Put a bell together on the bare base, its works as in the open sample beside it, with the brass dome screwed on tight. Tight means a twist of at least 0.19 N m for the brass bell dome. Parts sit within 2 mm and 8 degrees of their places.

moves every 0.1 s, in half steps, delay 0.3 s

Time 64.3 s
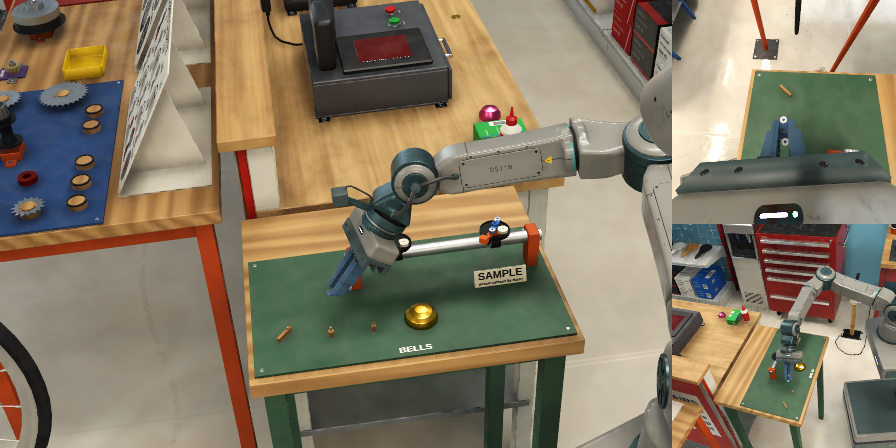C537 R478747536444581482469499595010e598694534

R575464586500428500500
R562476570500438498500
R542498544500460498500
R521520523
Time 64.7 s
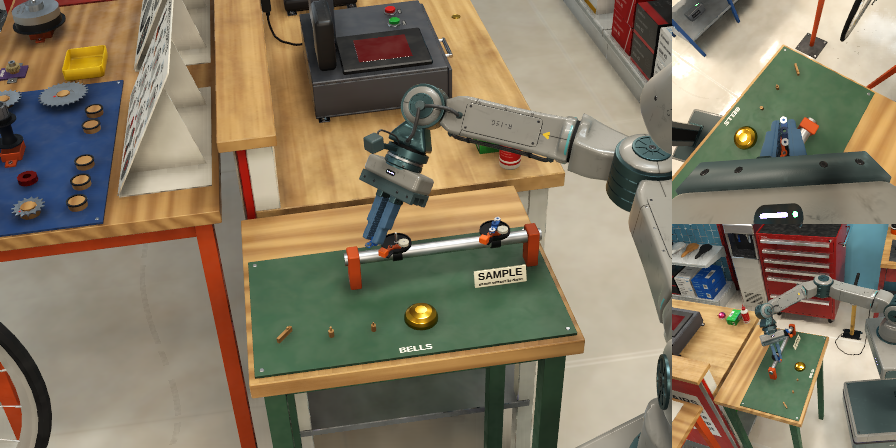C537 R494738555460580456425499566010e592702535

R508526508
R502514502
hold
hold
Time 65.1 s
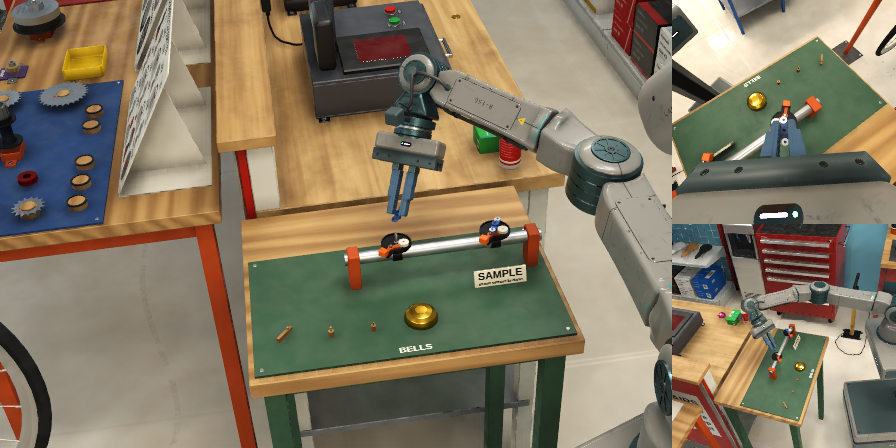C537 R503737565475580445409500541010e579702534

R500500500500498500500
R500500500
hold
hold
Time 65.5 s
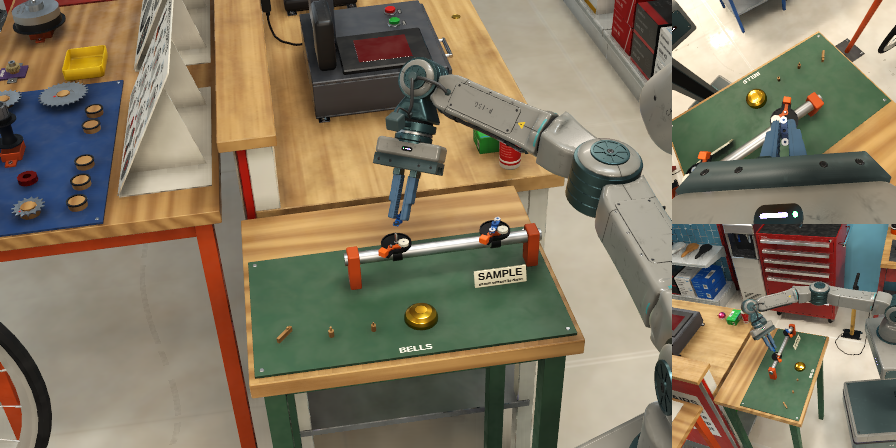C537 R504738565475580446409500541010e579702534

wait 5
R498500494
R497502490
R497502488
R495502490
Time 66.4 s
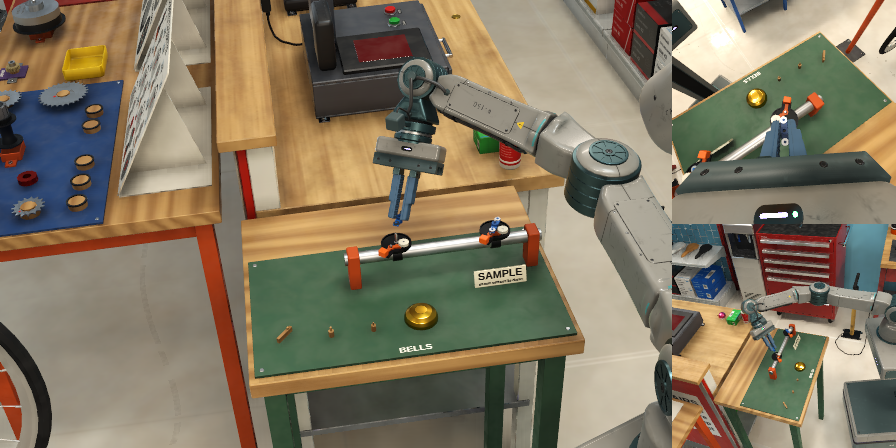C537 R504738565476580445408500540010e578702534

R495502490500502500500
R497502488
R497502488
R497502488
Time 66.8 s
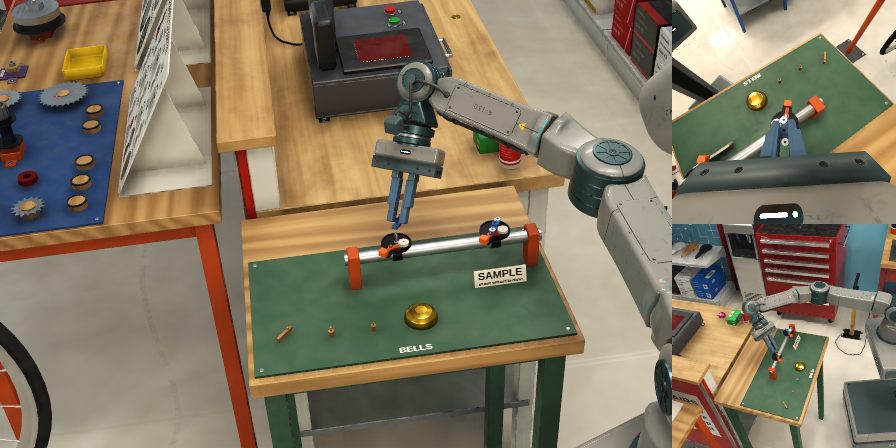C537 R503739563476580446409500540010e580703534

R495504490
R498508494
R500510500
R500512502
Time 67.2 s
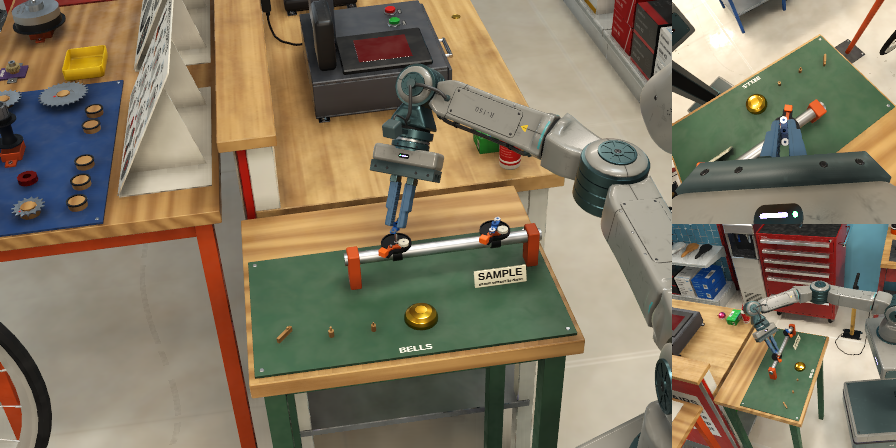C537 R502739561475580446409500541010e582703535

R500512500
R500512500
R500512500
R500512500
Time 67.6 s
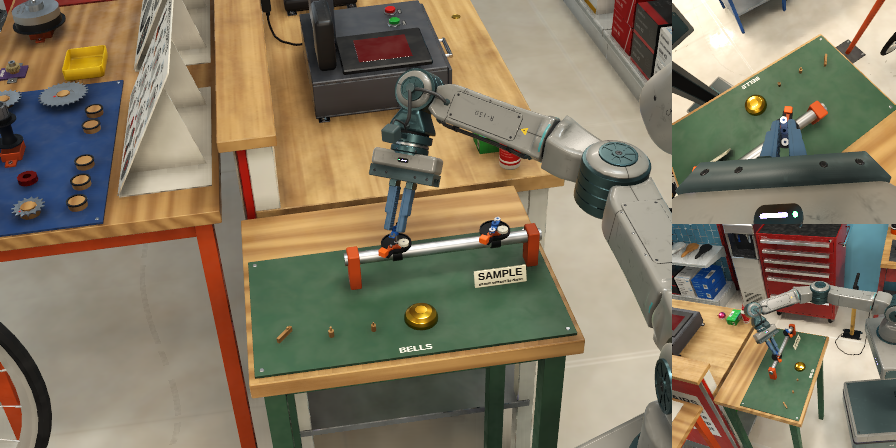C537 R502741560475580446409500541010e582704535

R500512500
R500512500
hold
hold
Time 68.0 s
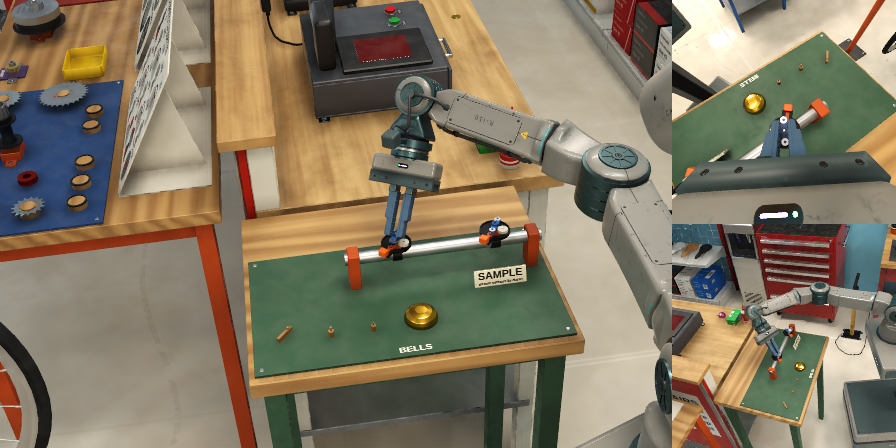C537 R502744560476580446409500541010e582705535

R502504500500500500510
R502504500500500500509
hold
hold
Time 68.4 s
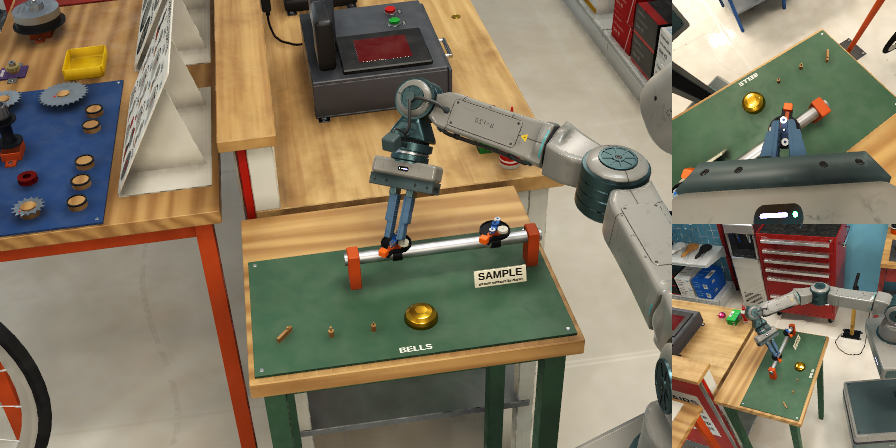C537 R502745560475580446409500541010e583706535

hold
hold
R502488494504504496540
R505474484510510495540
R510474465525524487540
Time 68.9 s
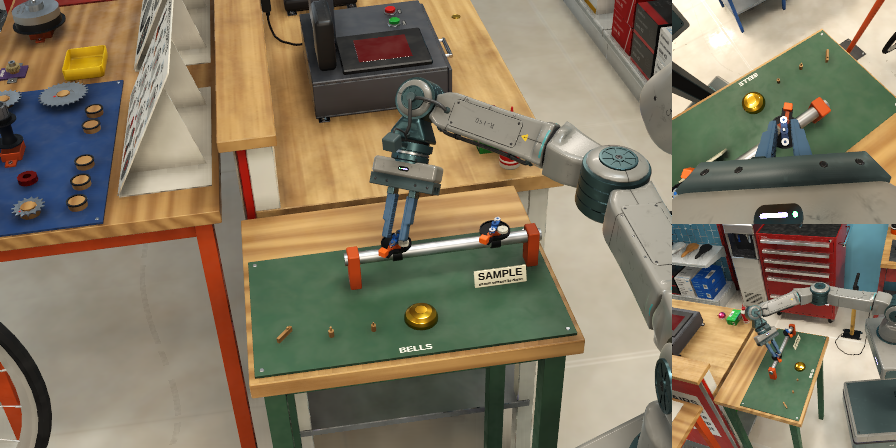C537 R502745560475580446409500541019e583706535

R517486447535536478521
R524496433542546470500
R526500429544552464500e550400475
R528512429540552460500
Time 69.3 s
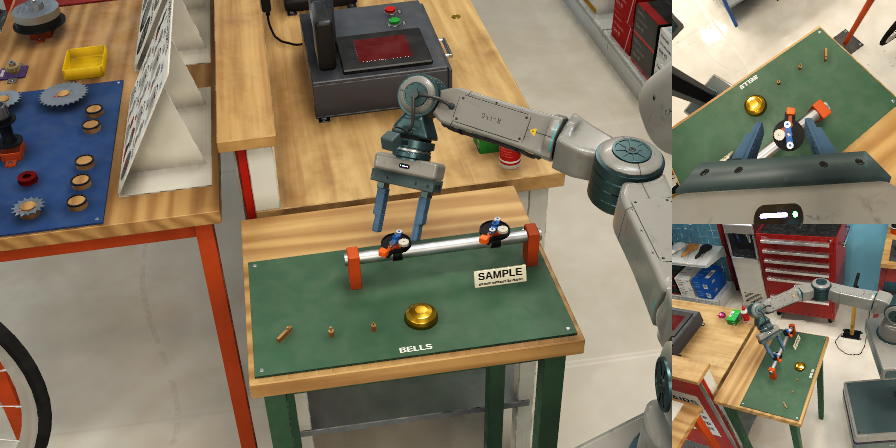C537 R502742557475585454412500548062e590701535

R526532433534548462500
R521558447524534469500
R514578465511518485500
R507580484e491530512
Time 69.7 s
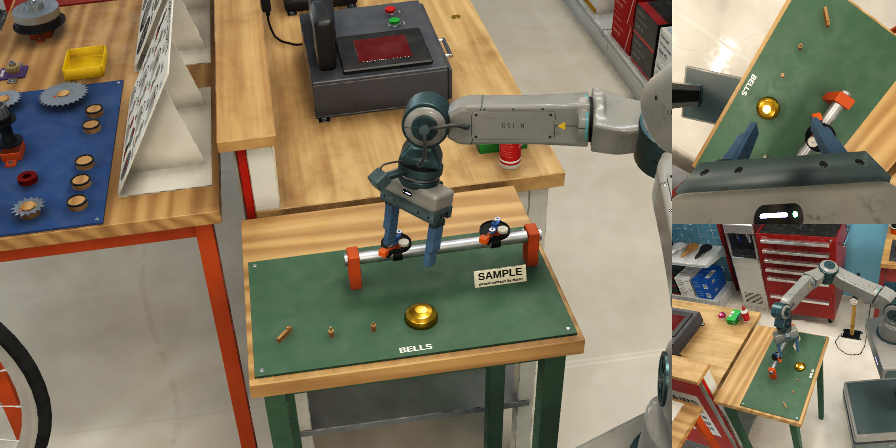C537 R507742544487599488433500575076e601683530

R502566494e497536514
R500540498e495526510
hold
R500504500
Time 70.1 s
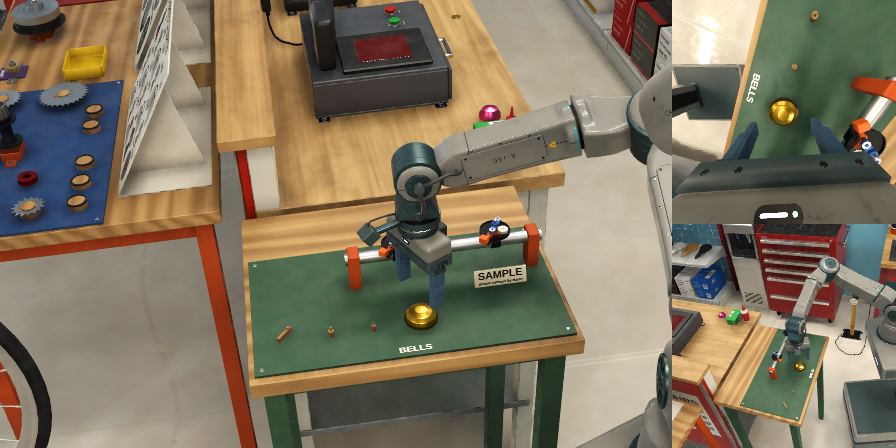C537 R510756536500600500446500584076e597679529

hold
R500500500
hold
hold
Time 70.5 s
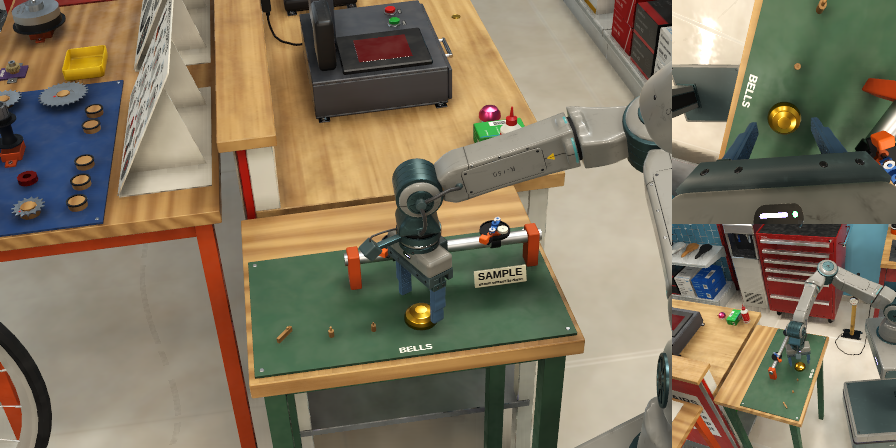C537 R510761535500600500446500584076e596682531

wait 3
R500516500
R500532500
R498538500
R498528500
R500516500
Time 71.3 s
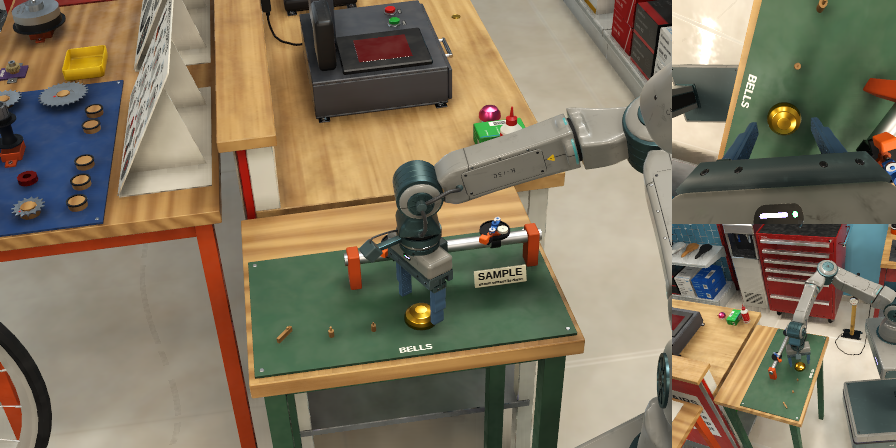C537 R510763536500600500446500584076e596682531

hold
hold
R500500500500500500460
R500500500500500500460
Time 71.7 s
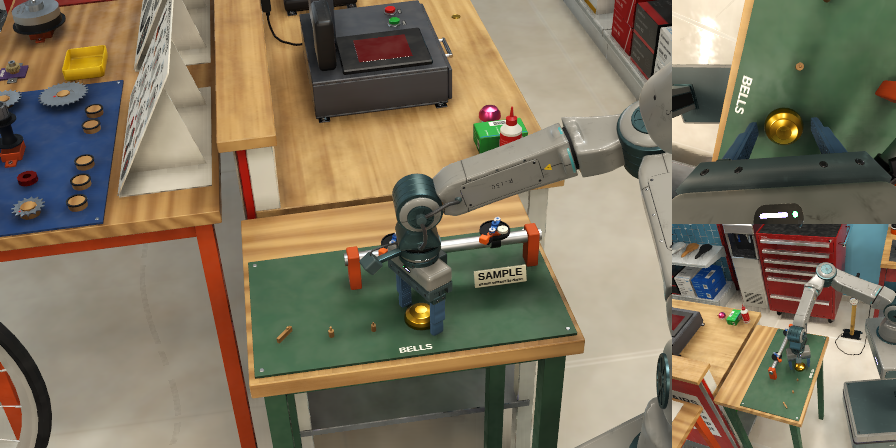C537 R510768536500600500446500584076e595685532

R500500500500500500460
R500498500500500500490
R500498500500500500490
R500498500500500500490
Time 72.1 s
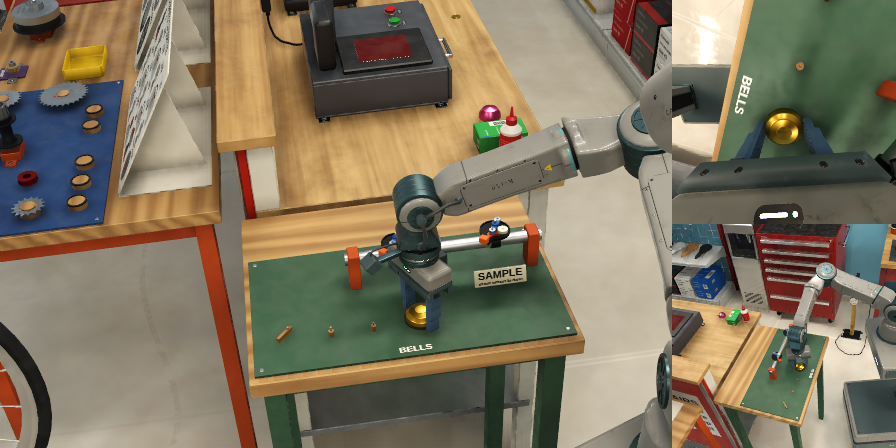C537 R510768536500600500446500584054e595685532

R500500500
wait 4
R500472500
R500440502
R497404512e509456484
R495390524500496500500e503458484
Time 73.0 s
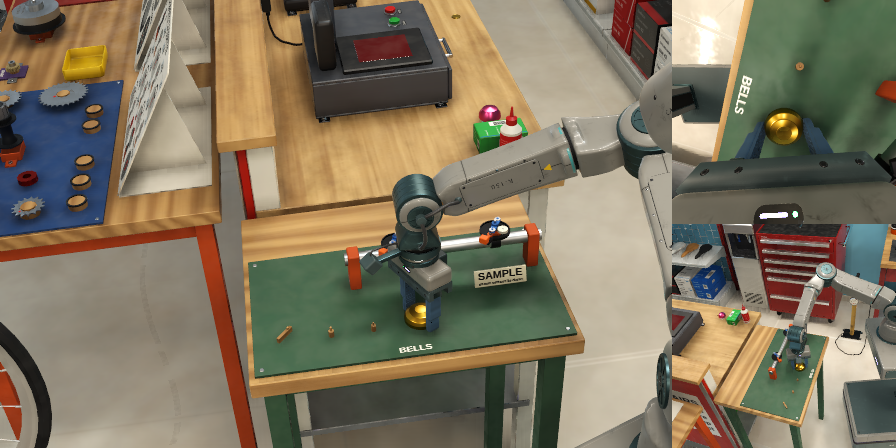C537 R510768536500600500446500584054e595685532

R490402537500474500500e496478492
R487430547500448500500
R483458561500428500500
R480468573500420500500
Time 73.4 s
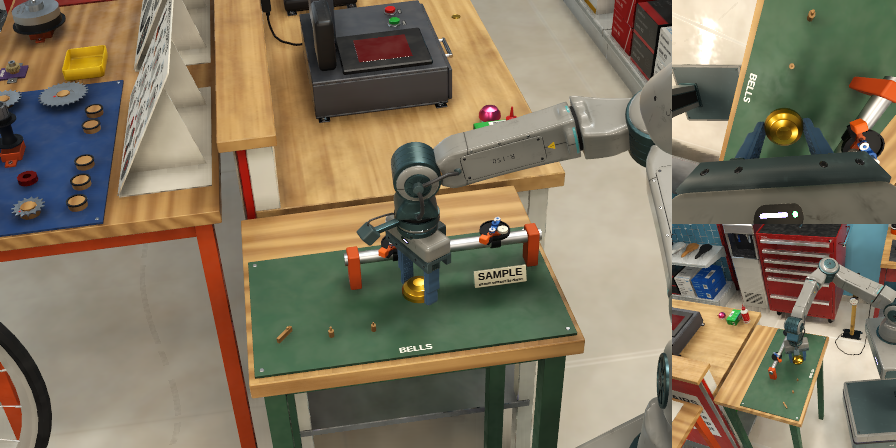C537 R510752538499600500445500584054e596678529

R477472581502416500500
R477476583502416500500
R482484575502426500500
R485496559500438500500
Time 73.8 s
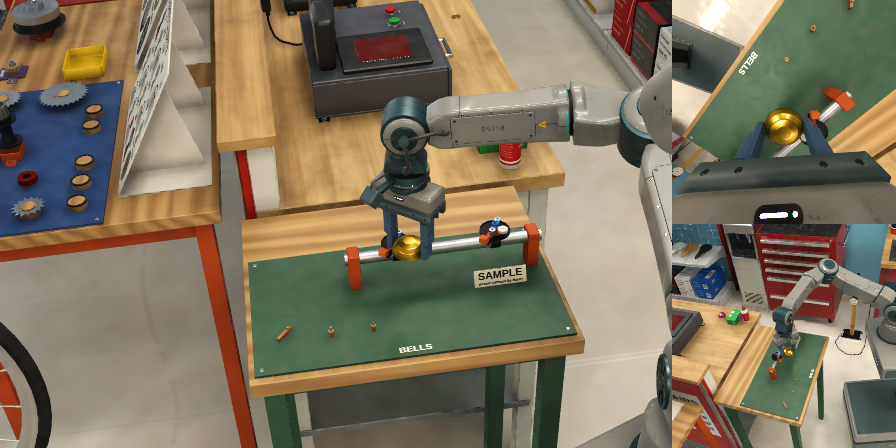C537 R507740550499600499415500553054e593679530

R490514537502462500500
R495528520
R500524506
R502510502500500500500
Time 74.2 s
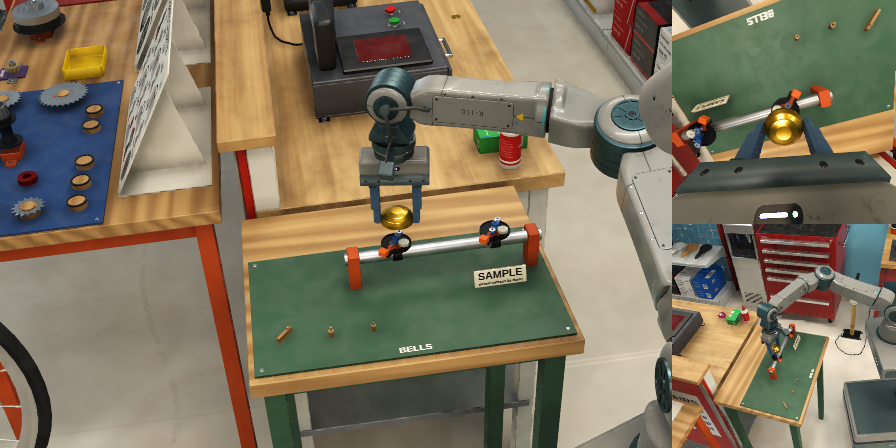C537 R503737564500600499400500504054e584683531

hold
hold
hold
hold
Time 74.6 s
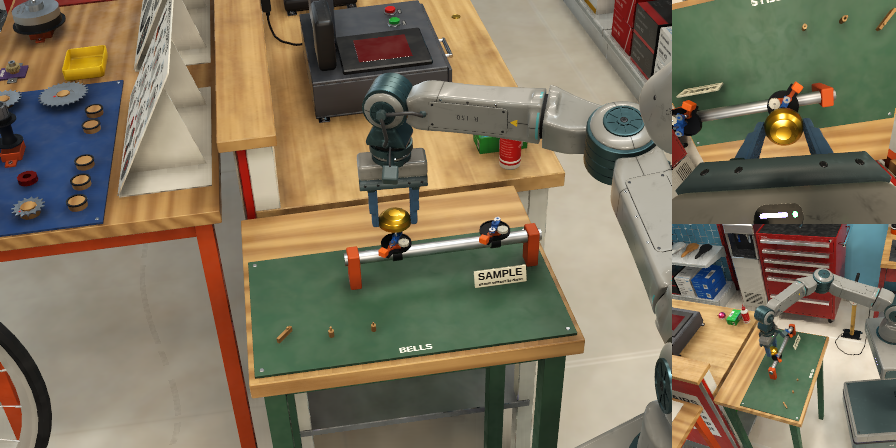C537 R502741567500600500400500497054e583686532

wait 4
R500500498
R500500492
R501500488
R501500488
R501500488e504506502
R499502488
R499502486
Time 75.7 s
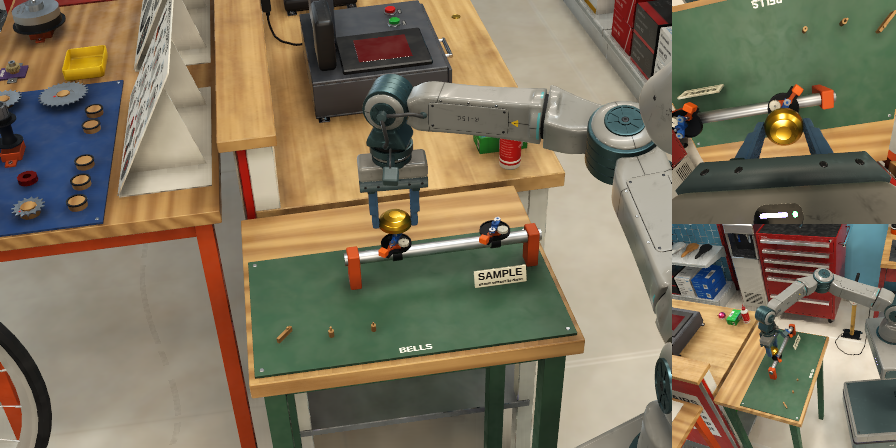C537 R502741565500600500400500497054e584686532

R499502488
R501502488
R500506494
R500508498
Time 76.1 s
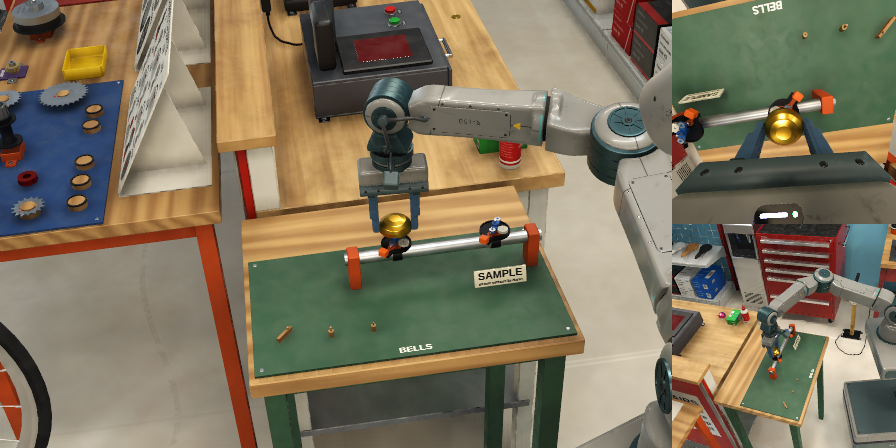C537 R502741563500600500400500497054e585686532

R500510500
R500512500
R500512500
R500512500
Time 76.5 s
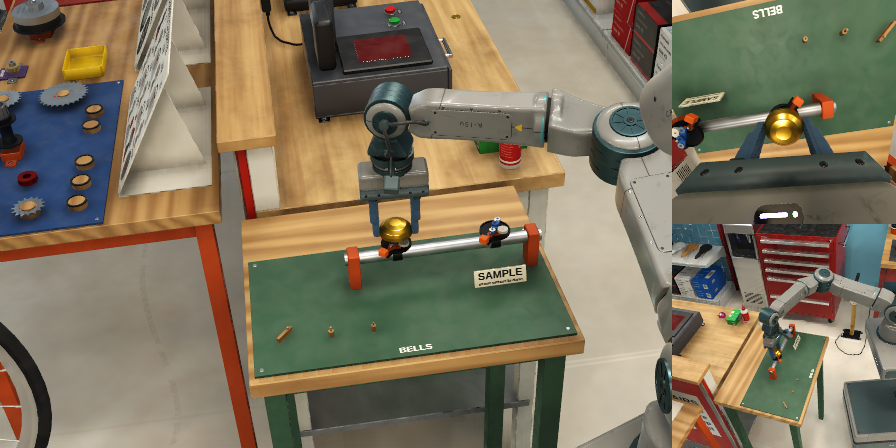C537 R502742562500600500400500497054e585687532

R500512498
R502512498
R502510500
hold
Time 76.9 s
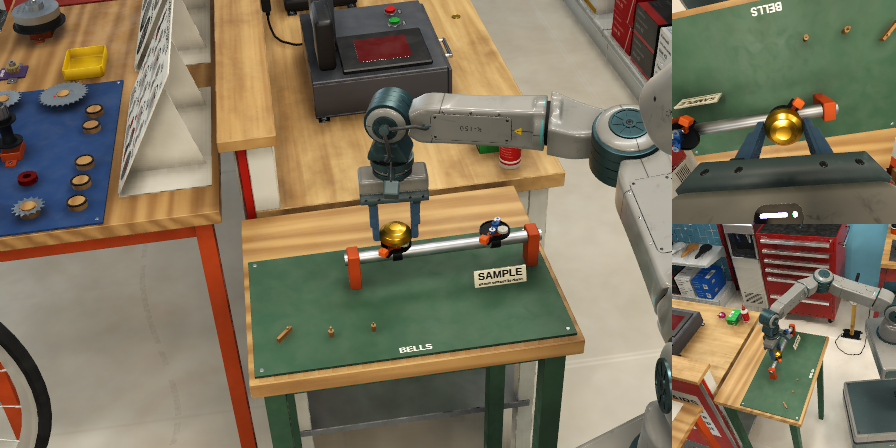C537 R502745562500600500400500497054e585688532

R500504500
R500500500
hold
hold
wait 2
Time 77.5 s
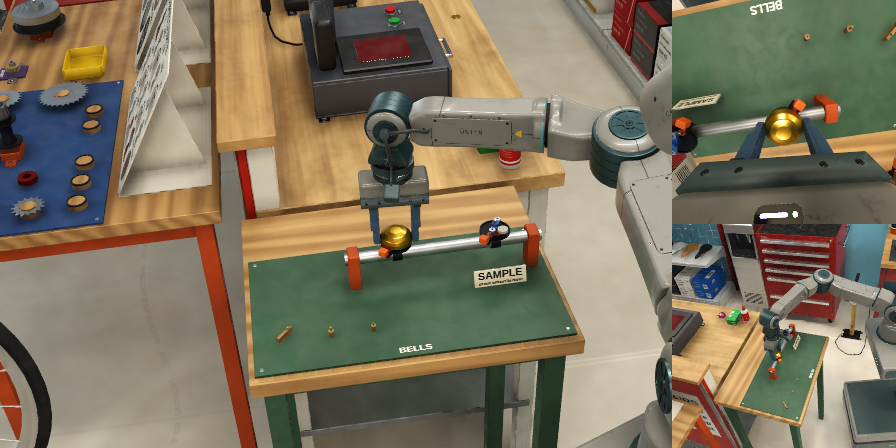C537 R502746562500600500400500497054e585688532

hold
R500500500500516500500
R500500500500536500500
R500500500500560500500
R500500500500574500500
R500500500500570500500
R500500500500554500500
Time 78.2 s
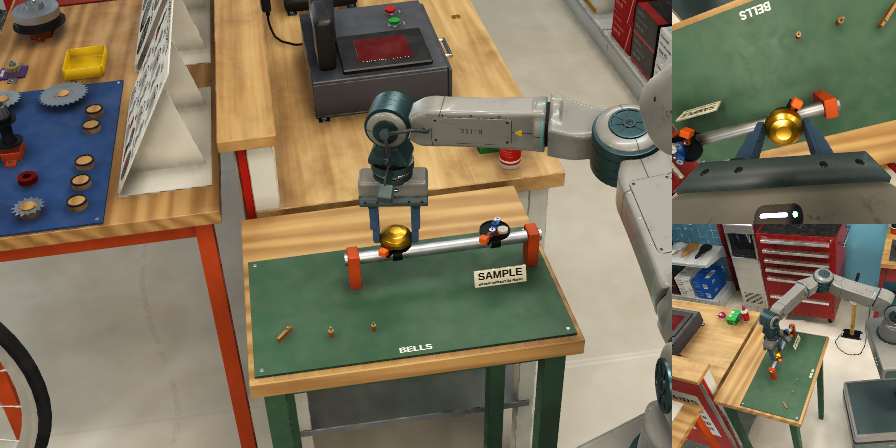C537 R502746562500600500401500513054e585687532

R500498500500530500500
R500496500500512500500
R500494500
hold
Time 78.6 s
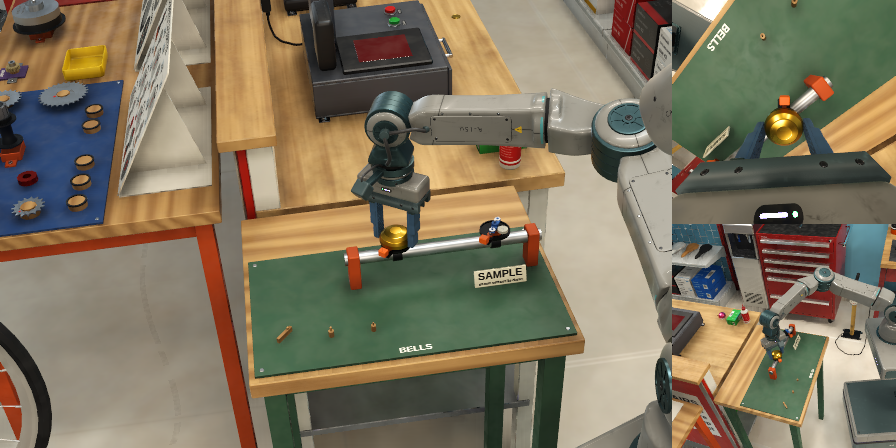C537 R502746562500600500416500554054e585685531

hold
R500490500500500500510
R500486500500500500507
hold
R502498500500504500486e500504502
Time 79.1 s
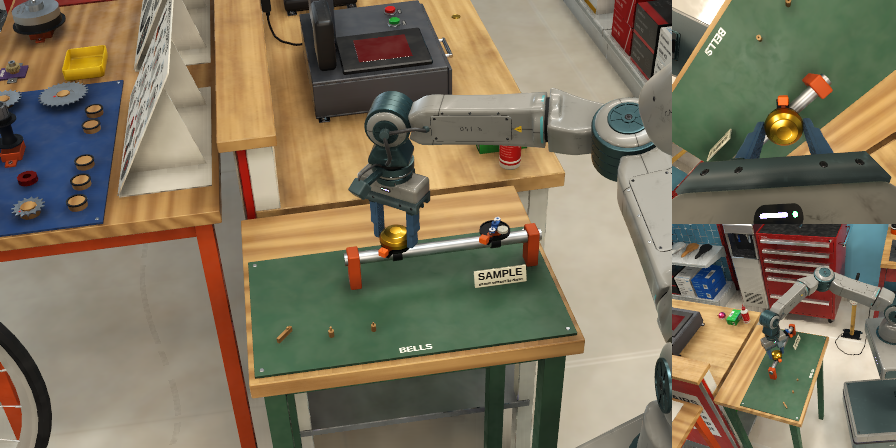C537 R502746562500600500417500556054e585684531

R500502500500522500500e500504502
R500502500500546500500
R500504500500578500500
R500506500500602498496
